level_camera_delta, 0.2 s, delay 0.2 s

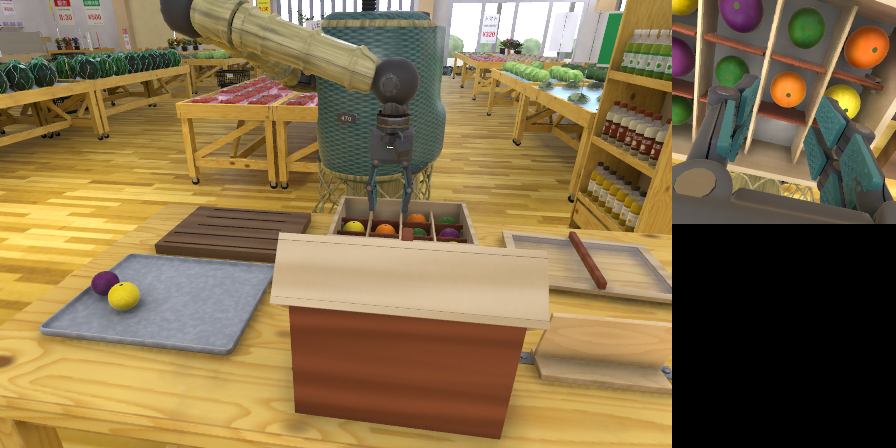R 109 316 796, 1 100 0, -99 1 17, 52. Base. Camera 423, 0 42 91, 100 0 0

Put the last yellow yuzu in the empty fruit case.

R394502445500504500500 B500500500
